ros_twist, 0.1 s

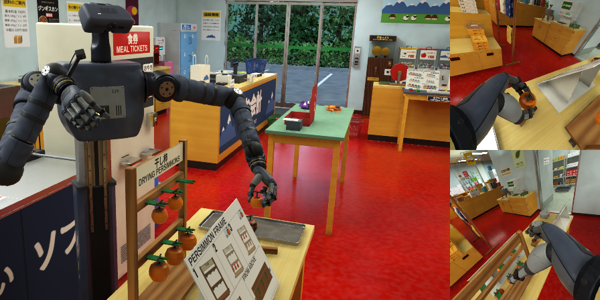R 482 -132 522, 45 65 -62, 86 -51 8, 96, tips 15 -12 123, 21 106 124, 4 106 125, -13 107 122, -28 104 102. L 497 401 194, 30 -63 -72, -88 -46 4, 36, tips 15 -22 124, 24 -73 125, 6 -72 125, -10 -42 56, -22 -41 51. Base. Camera 1726 -491 771, -83 50 -25, 51 86 3

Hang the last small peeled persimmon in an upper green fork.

right_twist: {linear: {x: 0.000, y: 0.000, z: 0.000}, angular: {x: 0.00, y: 0.00, z: 0.00}}
right_gripper: {position: 0.096}
right_thumb: {thumb_x: 0.000, thumb_y: 0.000, thumb_z: 0.000}
right_index: {index_x: 0.000, index_y: 0.000, index_z: 0.000}
right_middle: {middle_x: 0.000, middle_y: 0.000, middle_z: 0.000}
right_ring: {ring_x: 0.000, ring_y: 0.000, ring_z: 0.000}
right_little: {little_x: 0.000, little_y: 0.000, little_z: 0.000}
left_twist: {linear: {x: 0.004, y: -0.038, z: 0.028}, angular: {x: 0.06, y: -0.01, z: -0.31}}
left_gripper: {position: 0.021}
left_thumb: {thumb_x: 0.000, thumb_y: 0.000, thumb_z: 0.000}
left_index: {index_x: 0.000, index_y: 0.000, index_z: 0.000}
left_middle: {middle_x: 0.000, middle_y: 0.000, middle_z: 0.000}
left_ring: {ring_x: 0.000, ring_y: 0.000, ring_z: 0.000}
left_little: {little_x: 0.000, little_y: 0.000, little_z: 0.000}
cmd_vel: {linear: {x: 0.000, y: 0.000}, angular: {z: 0.00}}
